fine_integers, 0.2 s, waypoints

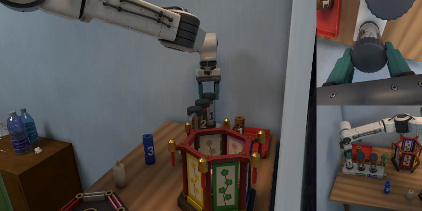R 610 596 179, 0 0 -100, -97 -25 0, 55. Base. Camera 701 -395 490, -29 90 -32, 96 28 -9
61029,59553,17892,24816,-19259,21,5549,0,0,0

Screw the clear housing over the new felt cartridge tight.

61048,59563,17946,19631,-24515,19,4567,3,4,-1
